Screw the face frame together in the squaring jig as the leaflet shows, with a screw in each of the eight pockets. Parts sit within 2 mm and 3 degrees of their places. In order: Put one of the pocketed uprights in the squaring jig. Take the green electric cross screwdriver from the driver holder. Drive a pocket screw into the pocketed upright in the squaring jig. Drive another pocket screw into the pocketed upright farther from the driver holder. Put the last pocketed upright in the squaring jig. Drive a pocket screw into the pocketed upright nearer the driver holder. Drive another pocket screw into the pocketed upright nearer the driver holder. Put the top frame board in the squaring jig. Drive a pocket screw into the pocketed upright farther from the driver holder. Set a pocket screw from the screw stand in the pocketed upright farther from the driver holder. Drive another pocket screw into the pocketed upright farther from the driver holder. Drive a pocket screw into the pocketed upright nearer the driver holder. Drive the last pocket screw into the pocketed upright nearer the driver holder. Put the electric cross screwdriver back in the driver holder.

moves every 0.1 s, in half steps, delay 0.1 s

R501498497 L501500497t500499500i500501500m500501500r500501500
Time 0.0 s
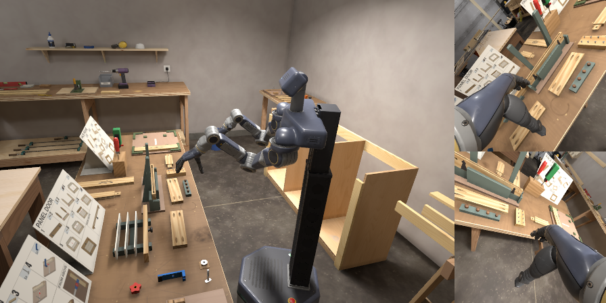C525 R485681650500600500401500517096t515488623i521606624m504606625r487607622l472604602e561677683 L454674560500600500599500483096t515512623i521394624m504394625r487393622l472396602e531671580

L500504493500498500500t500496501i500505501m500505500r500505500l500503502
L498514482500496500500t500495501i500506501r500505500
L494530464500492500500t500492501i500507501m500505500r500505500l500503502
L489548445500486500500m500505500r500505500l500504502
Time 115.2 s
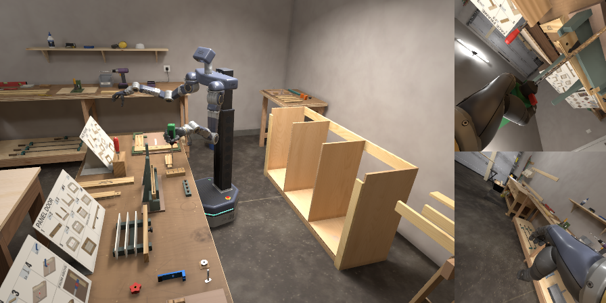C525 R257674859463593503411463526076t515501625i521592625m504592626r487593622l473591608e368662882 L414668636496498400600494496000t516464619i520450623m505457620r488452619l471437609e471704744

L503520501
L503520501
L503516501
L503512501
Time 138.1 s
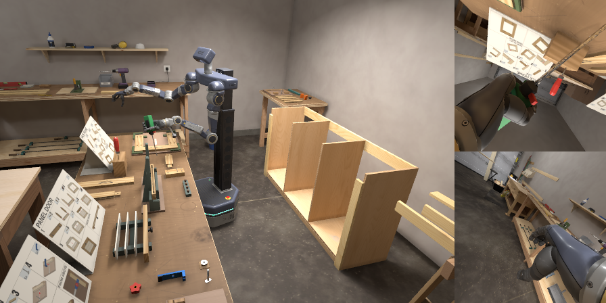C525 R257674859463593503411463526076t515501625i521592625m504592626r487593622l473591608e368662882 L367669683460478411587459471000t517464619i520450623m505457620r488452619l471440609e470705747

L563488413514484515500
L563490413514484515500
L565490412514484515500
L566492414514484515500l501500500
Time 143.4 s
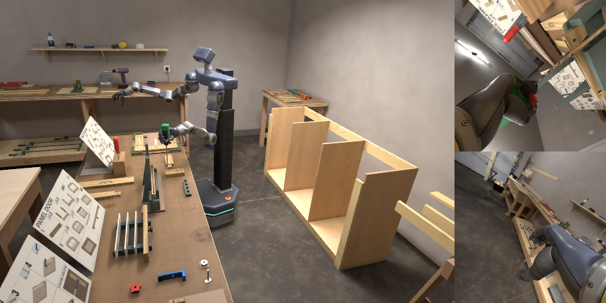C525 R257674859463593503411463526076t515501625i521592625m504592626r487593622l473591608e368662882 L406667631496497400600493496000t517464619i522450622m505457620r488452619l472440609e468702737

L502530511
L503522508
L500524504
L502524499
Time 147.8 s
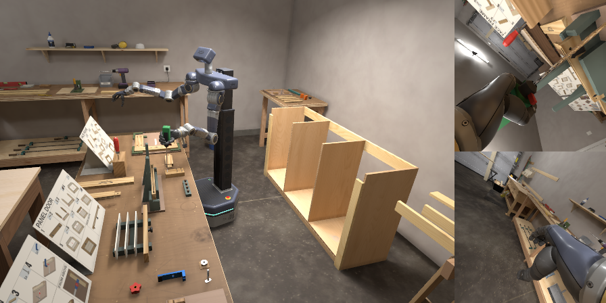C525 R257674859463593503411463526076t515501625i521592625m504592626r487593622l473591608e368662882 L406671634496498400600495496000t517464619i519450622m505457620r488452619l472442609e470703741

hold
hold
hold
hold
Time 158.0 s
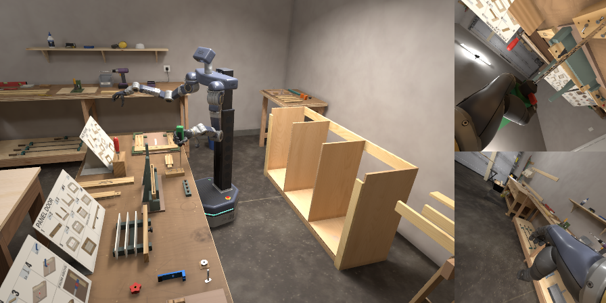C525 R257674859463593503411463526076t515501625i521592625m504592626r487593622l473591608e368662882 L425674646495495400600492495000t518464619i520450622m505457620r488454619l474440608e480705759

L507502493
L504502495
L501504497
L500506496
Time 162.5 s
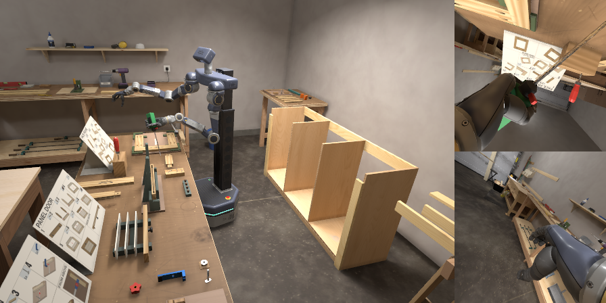C525 R257674859463593503411463526076t515501625i521592625m504592626r487593622l473591608e368662882 L361670709447472420578446468000t518464619i520450622m505457620r489456619l473440609e475705750

L440518578488516484500
L441520579488516484500
L441520579489516486500
L443520578489516486500
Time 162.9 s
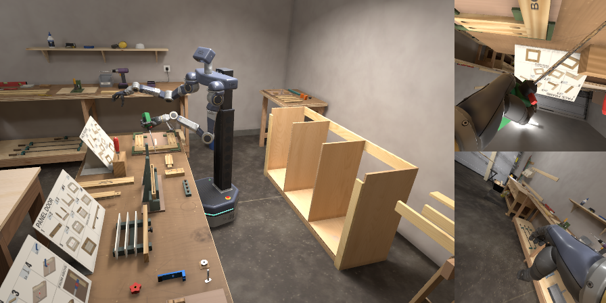C525 R257674859463593503411463526076t515501625i521592625m504592626r487593622l473591608e368662882 L347675727435471429567434465000t518464619i520450622m505457620r489455620l473440609e465704746

L445522577489516486500
L447524578489516486500
L447524578488516484500
L449524577488516484500
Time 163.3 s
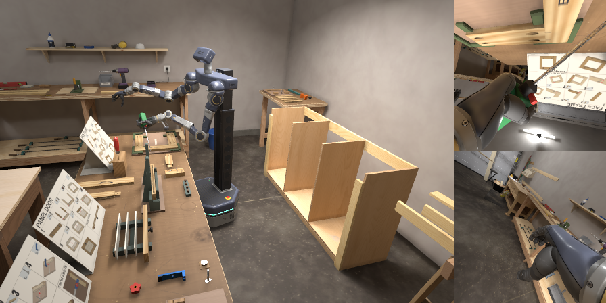C525 R257674859463593503411463526076t515501625i521592625m504592626r487593622l473591608e368662882 L333681745425472440555424465000t518464619i520450622m505457620r489455620l473440609e454700744

L450524579489516486500
L452524578489516486500
L453526575488516484500
L456528573488516484500
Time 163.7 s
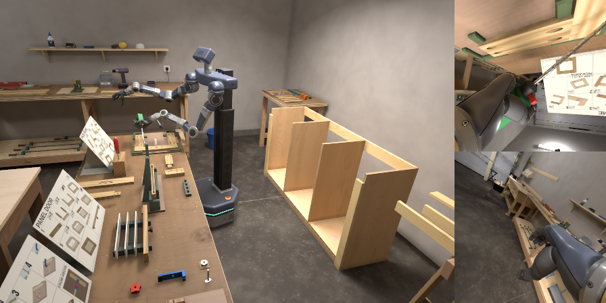C525 R257674859463593503411463526076t515501625i521592625m504592626r487593622l473591608e368662882 L321687762416476452543415468000t518464619i520450622m505457620r489455620l473440609e441695746

L457526574489516483500
L459526573489516483500r500502499l499501500
L459526571489516486500
L463528566489516486500
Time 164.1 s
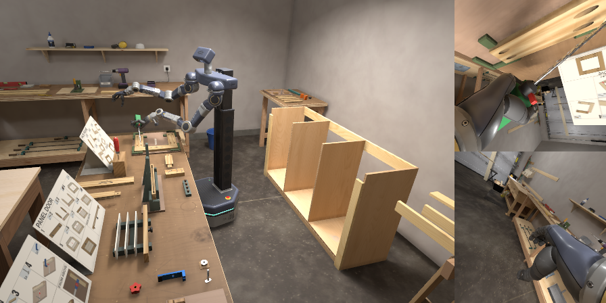C525 R257674859463593503411463526076t515501625i521592625m504592626r487593622l473591608e368662882 L311694779409481464529408473000t518464619i520450622m505457620r488455620l472440609e429687751

L470528557491514486500l501502500
L481526538494510490500
L490524518497506492500
L498518504500504496500
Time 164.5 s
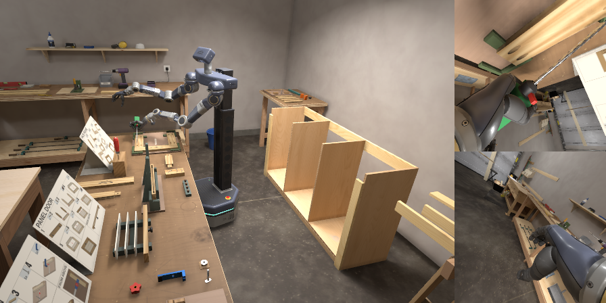C525 R257674859463593503411463526076t515501625i521592625m504592626r487593622l473591608e368662882 L304700790405486473520405478000t518464619i520450622m505457620r488455620l472441609e421679759

L503510498
hold
hold
hold
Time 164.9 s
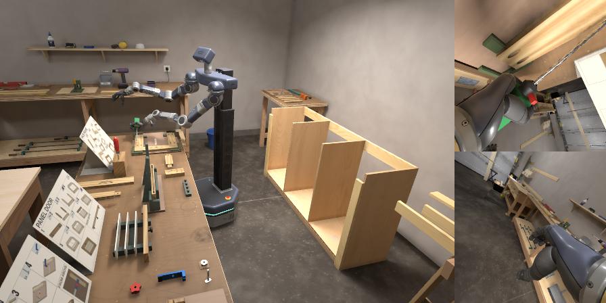C525 R257674859463593503411463526076t515501625i521592625m504592626r487593622l473591608e368662882 L304703790404487474519404478000t518464619i520450622m505457620r488455620l472441609e421679759

hold
hold
hold
L503496498
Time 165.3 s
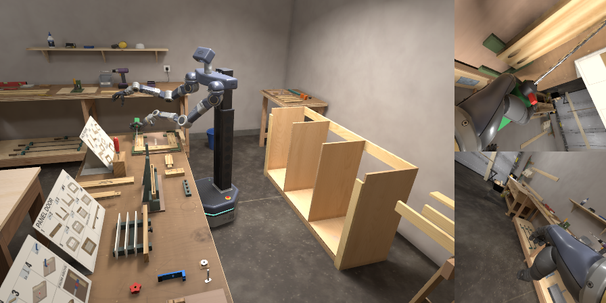C525 R257674859463593503411463526076t515501625i521592625m504592626r487593622l473591608e368662882 L304703790404487474519404478000t518464619i520450622m505457620r488455620l472441609e421679759

hold
hold
hold
L503500498
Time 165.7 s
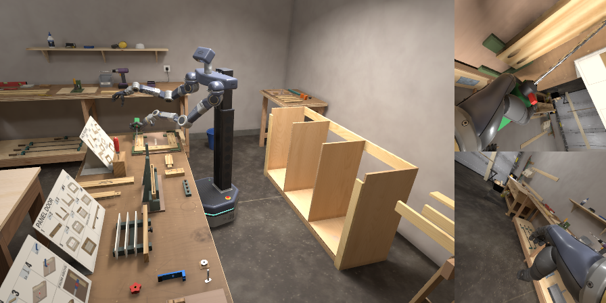C525 R257674859463593503411463526076t515501625i521592625m504592626r487593622l473591608e368662882 L304703790404487474519404478000t518464619i520450622m505457620r488455620l472441609e421679759

L503504498
L505508497499498498500
L505508497
L504506495
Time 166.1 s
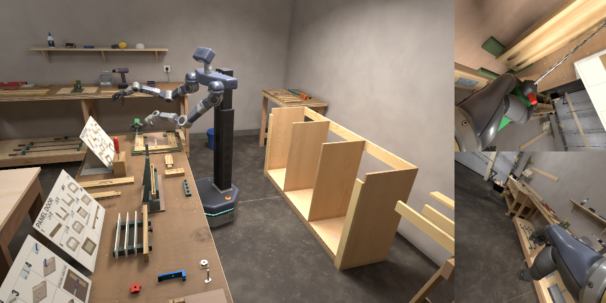C525 R257674859463593503411463526076t515501625i521592625m504592626r487593622l473591608e368662882 L304704790404488473518404479000t518464619i520450622m505457620r488455620l472441609e421679759

L505508492
L506506487
L508504486
L507502484
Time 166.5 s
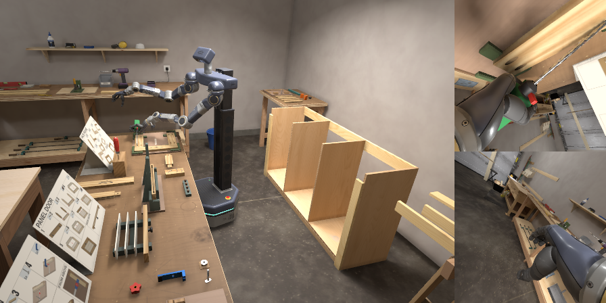C525 R257674859463593503411463526076t515501625i521592625m504592626r487593622l473591608e368662882 L304707788404488473518404479000t518464619i520450622m505457620r488455620l472441609e422680759

L507502484
L508502483
L508500483
L507500481
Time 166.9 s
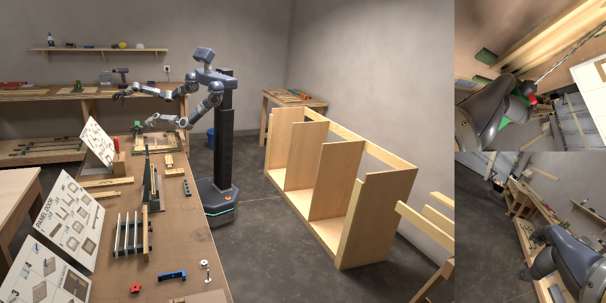C525 R257674859463593503411463526076t515501625i521592625m504592626r487593622l473591608e368662882 L305708784404488473518404479000t518464619i520450622m505457620r488455620l472441609e423682756

L507502484
L508502486t499476490i500517492r501502499l502502500
L508502486
L507504481
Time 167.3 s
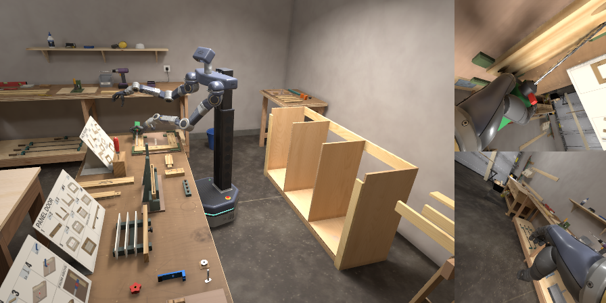C525 R257674860463593503411463526076t515501625i521592625m504592626r487593622l473591608e368662882 L306708782404487474519404479000t517464619i519450622m505457620r489455620l473441609e425683754

L507506477
L506510472
L509512469
L509514466t503475490i500516493r499500500l500502499
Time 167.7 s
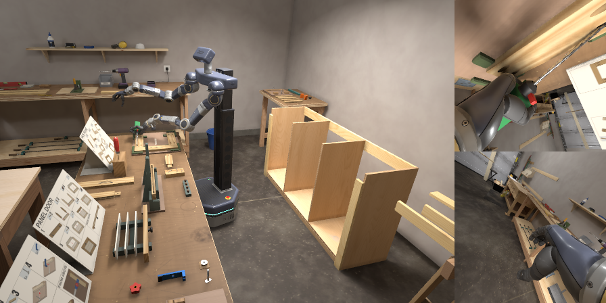C525 R257674860463593503411463526076t515501625i521592625m504592626r487593622l473591608e368662882 L307708782405487473519404478000t516464619i519450622m505457620r489456620l473441609e426684753

L509516461
hold
L509518461r500499500l501501500
L509518461498500497500
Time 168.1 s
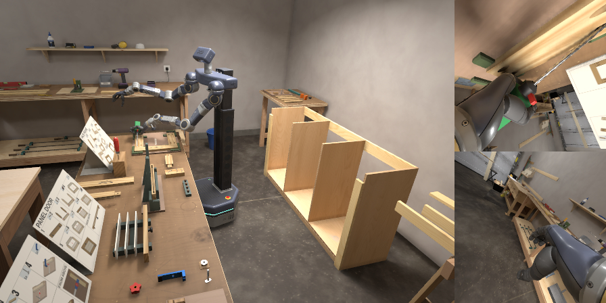C525 R257674860463593503411463526076t515501625i521592625m504592626r487593622l473591608e368662882 L307708781405486473520405478000t516464620i521449623m505457620r488455620l472442609e426684753

L509518461
Lr500501499
L509520461
hold
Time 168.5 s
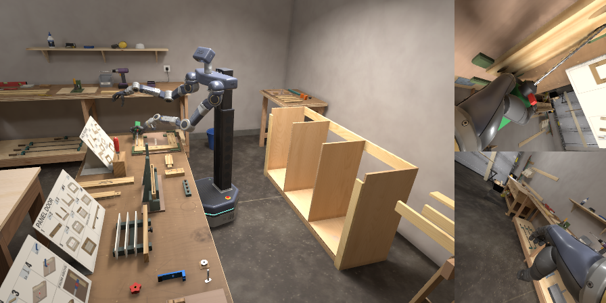C525 R257674860463593503411463526076t515501625i521592625m504592626r487593622l473591608e368662882 L307707781405486473520405477000t516464620i521449623m505457620r488455619l471441609e426685752

L510520460
hold
hold
L508520460
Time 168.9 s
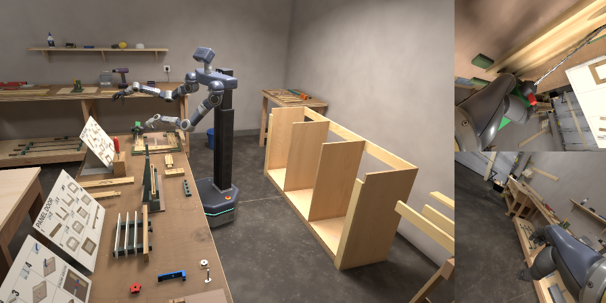C525 R257674860463593503411463526076t515501625i521592625m504592626r487593622l473591608e368662882 L307708781405486473521405478000t516464620i521449623m505457620r488455619l471441609e427685752

hold
L510522460
hold
hold
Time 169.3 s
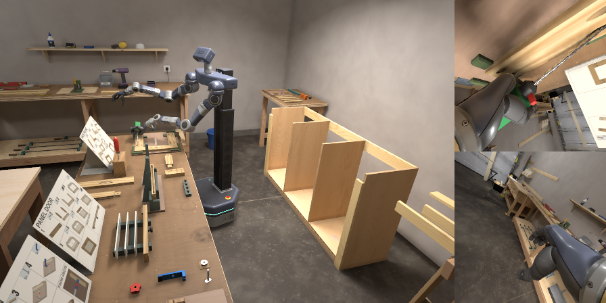C525 R257674860463593503411463526076t515501625i521592625m504592626r487593622l473591608e368662882 L307708780405486473521405478000t516464620i521449623m505457620r488455619l471441609e427685752

hold
L509520461
L510520460
L510522460
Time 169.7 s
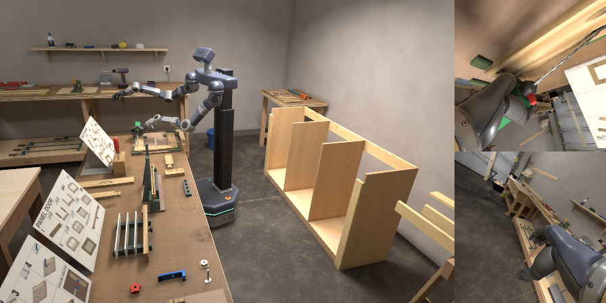C525 R257674860463593503411463526076t515501625i521592625m504592626r487593622l473591608e368662882 L307708780405485473521405478000t516464620i521449623m505457620r488455619l471441609e427685752

hold
hold
L509522461
L510522460
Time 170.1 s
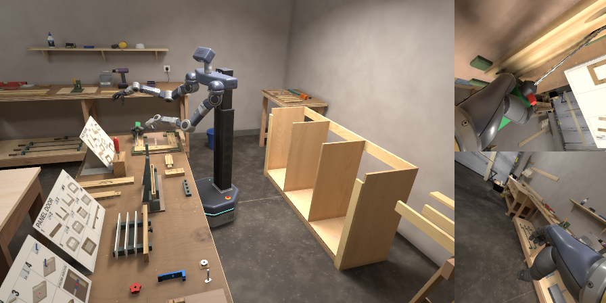C525 R257674860463593503411463526076t515501625i521592625m504592626r487593622l473591608e368662882 L308708780405485473521405478000t516464620i521449623m505457620r488455619l471441609e427685752

hold
hold
L509522461
hold
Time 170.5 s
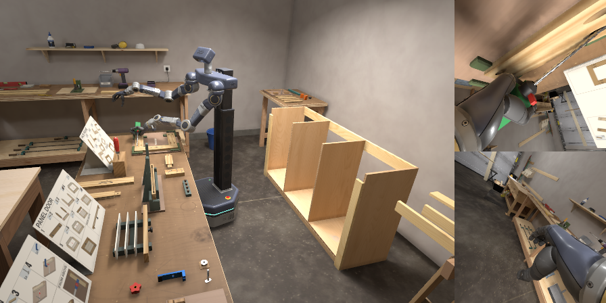C525 R257674860463593503411463526076t515501625i521592625m504592626r487593622l473591608e368662882 L308708780405485473521405478000t516464620i521449623m505457620r488455619l471441609e428686751

L510522460
hold
hold
L510522460
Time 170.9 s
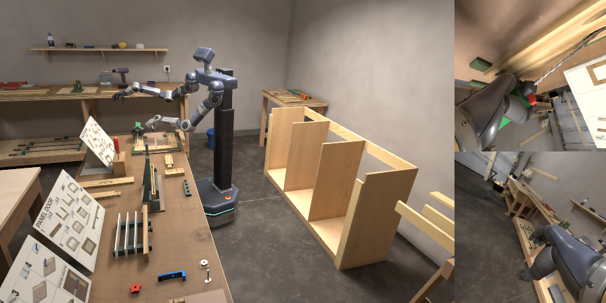C525 R257674860463593503411463526076t515501625i521592625m504592626r487593622l473591608e368662882 L308708779405485473521405478000t516464620i521449623m505457620r488455619l471441609e428686751

hold
hold
L509522461
hold
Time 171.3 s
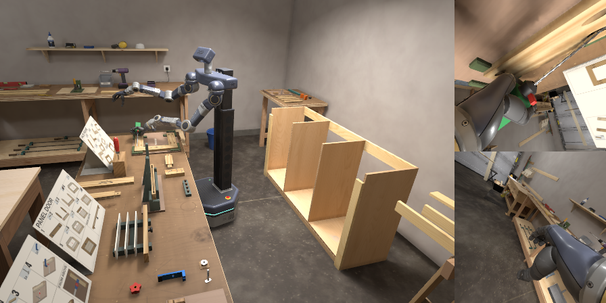C525 R257674860463593503411463526076t515501625i521592625m504592626r487593622l473591608e368662882 L308708779405485473521405478000t516464620i521450623m505457620r488455619l471441609e428686751

hold
hold
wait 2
L508520467
L506516475
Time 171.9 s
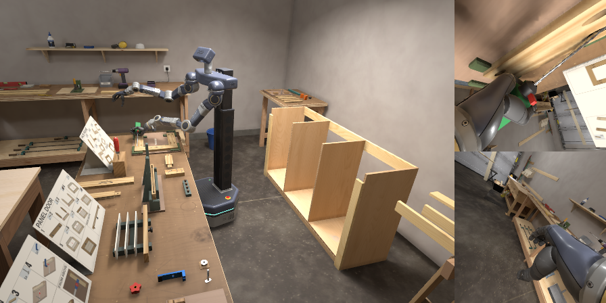C525 R257674860463593503411463526076t515501625i521592625m504592626r487593622l473591608e368662882 L308708779405484473522405479000t516464620i521450623m505457620r488455619l471441609e428686751

L501510490
L497502507
L494492525
L492480540
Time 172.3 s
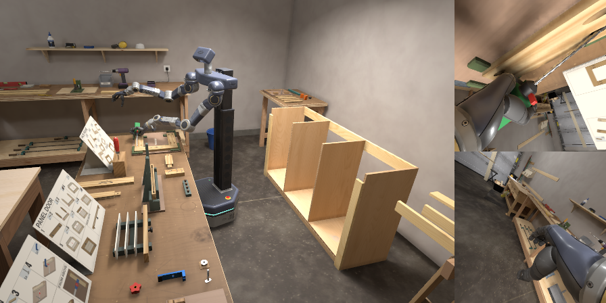C525 R257674858463593503411463525076t515501625i521592625m504592626r487593622l473591608e368662882 L307709779405486472520404479000t517464620i521449623m505457620r488455619l472441609e426684753

L492466548
L494456539
L503454512502496499500
L515458483500490500500
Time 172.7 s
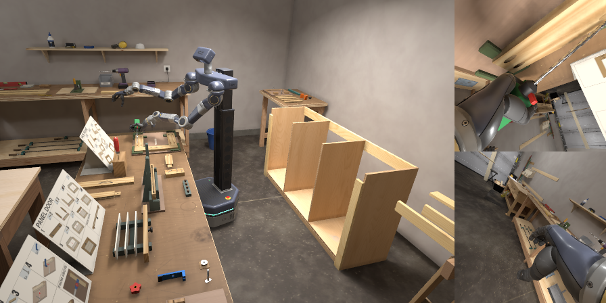C525 R257674859463593503411463526076t515501625i521592625m504592626r487593622l473591608e368662882 L305703788405487473519404479000t518464620i521449623m505457620r488455619l472441609e422680758

L528466451499486503500
L537474432500484504500
L542478420499482503500e532532473
L542476420498480504500
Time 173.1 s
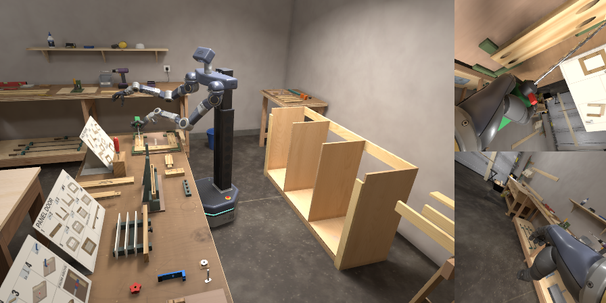C525 R257674859463593503411463526076t515501625i521592625m504592626r487593622l473591608e368662882 L310696779408486464522404481000t518464620i521449623m505457620r488455619l472441609e425683753

L542476420498480504500
L543476418499480506500
L545476417499480506500
L545476417498480504500t500475489
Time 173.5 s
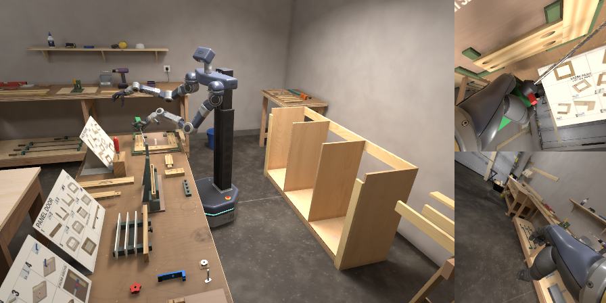C525 R257674859463593503411463526076t515501625i521592625m504592626r487593622l473591608e368662882 L319691761414482452527405486000t518464620i521449623m505457620r488455619l472441609e433690747

L544476416499480503500
L544476416499480503500
L547474416498480504500
L547474416499480506500
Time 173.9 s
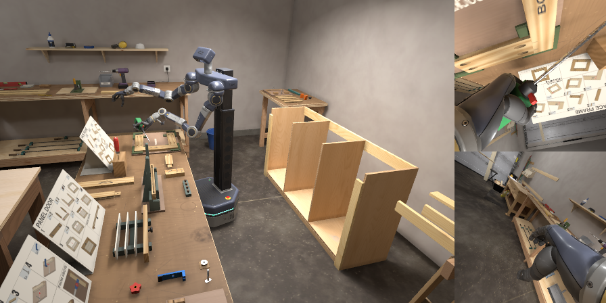C525 R257674859463593503411463526076t515501625i521592625m504592626r487593622l473591608e368662882 L329686743422480441531405491000t518463619i521449623m505457620r488455619l472441609e440694743

L547476414499482506500
L547476414499482503500
L550474414499480503500t500476490r501501500l500502500
L550474414499480506500
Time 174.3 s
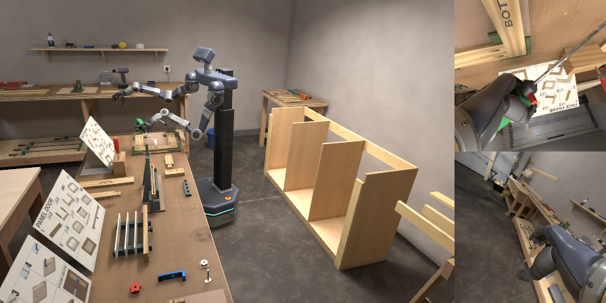C525 R257674859463593503411463526076t515501625i521592625m504592626r487593622l473591608e368662882 L339681724432477431535406497000t518463619i521449623m505457620r488455619l472441609e447697740

L552474413499480506500
L551474411499480503500
L552474413499482503500
L553474412499482503500
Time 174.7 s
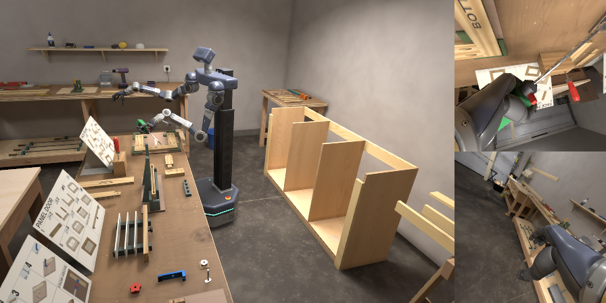C525 R257674859463593503411463526076t515501625i521592625m504592626r487593622l473591608e368662882 L350676704443474422538407504000t518463619i521449623m505457620r489455619l472441609e453699738

L555474411500482504500
L555474411499480506500
L556474413498480504500
L556472413499482503500
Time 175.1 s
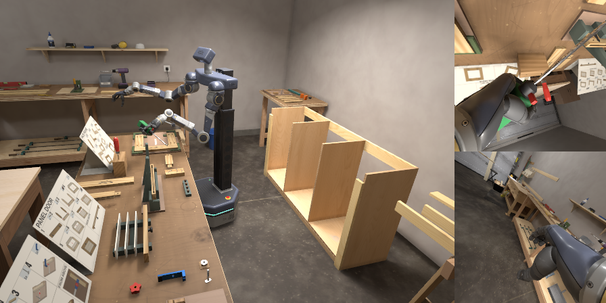C525 R257674859463593503411463526076t515501625i521592625m504592626r487593622l473591608e368662882 L362670685455471415539409510000t518463619i521449623m505457620r489455619l472441609e457700736

L558474412500482504500t499476490l501503499
L558474412499482506500
L558474412499482506500
L559472413499482503500
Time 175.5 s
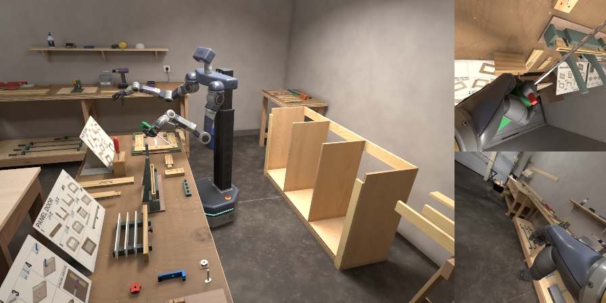C525 R257674859463593503411463526076t515501625i521592625m504592626r487593622l473591608e368662882 L375665665468469410540410517000t518463619i521449623m505457620r489455619l472442609e458699733

L561474412499482503500l500501500
L561474412500482504500
L562474414500482504500
L563474416499482503500
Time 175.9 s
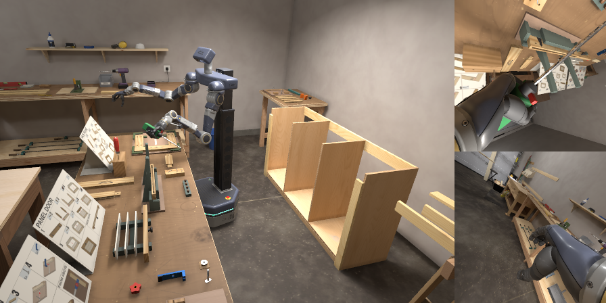C525 R257674859463593503411463526076t515501625i521592625m504592626r487593622l473591608e368662882 L388659646482467407540411524000t518463619i521449623m505457620r489455619l472442609e458697728

L563474416500482504500
L563474416499482506500
L563474416498484504500
L564474417499484503500
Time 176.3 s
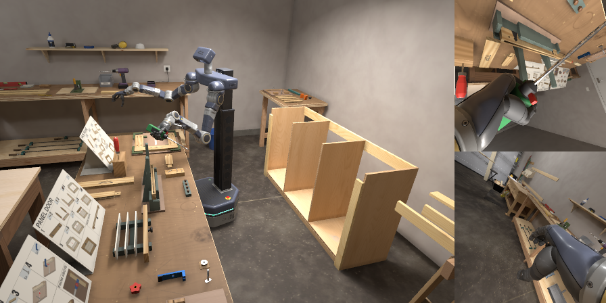C525 R257674859463593503411463526076t515501625i521592625m504592626r487593622l473591608e368662882 L402654627496465406539413530000t518463619i521449623m505457620r489455619l472442609e457694720

L564472417500482504500
L564474417500482504500
L567474418500484504500
L568474420500484504500
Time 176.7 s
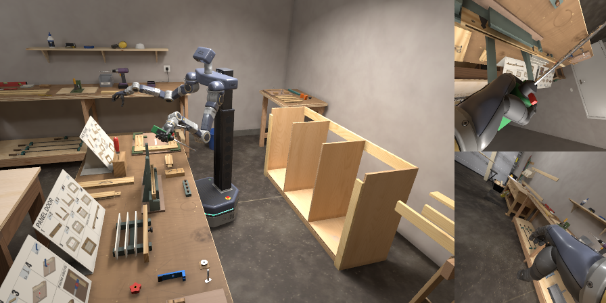C525 R257674859463593503411463526076t515501625i521592625m504592626r487593622l473591608e368662882 L416649608509464407536414537000t518463619i521449623m505457620r489455619l472442609e457688711

L565474423498484504500t498477490r500501499e494464461
L561476428498486504500
L547482447500490504500
L531486466501492502500
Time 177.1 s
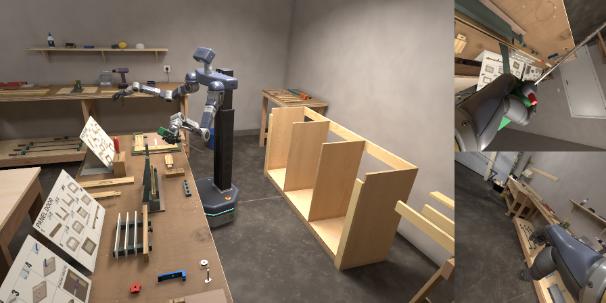C525 R257674859463593503411463526076t515501625i521592625m504592626r487593622l473591608e368662882 L430644591521463409534416542000t517463619i521450623m505457620r489456619l472442609e457681703

L513492487
hold
L499498503
hold
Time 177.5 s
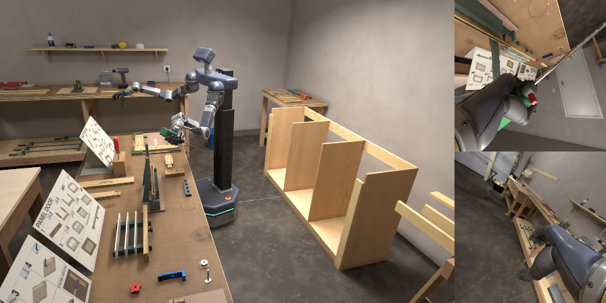C525 R257674859463593503411463526076t515501625i521592625m504592626r487593622l473591608e368662882 L435642586525463410532416543000t517463619i521450623m505457620r489456619l472442609e457678700

L501496502501500502500
R503490501e498490497 L503488501e497490499
R503474501e498476497 L503474501e497476499
R501458502e496462498 L502458503e497462499
R502450503e496454498 L502448503501500502500e498454497
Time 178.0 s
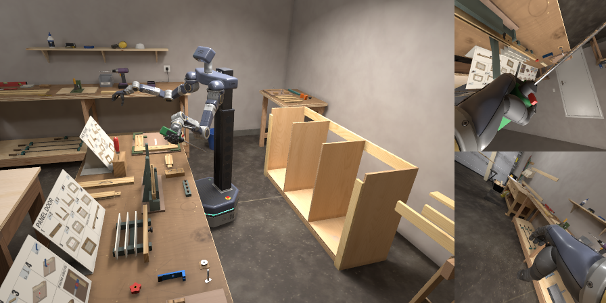C525 R257671859463593503411463526076t515501625i521592625m504592626r487593622l473591608e368660882 L434640586525464410533416543000t517463619i521450623m505457620r489456619l472442609e457675700

R504452502e496454498 L503448501e498452497
R503454501e496456498 L503452501e496454498
R501460502e498460497 L501458502e497458499
R501462502e498460497 L501460502e500460500
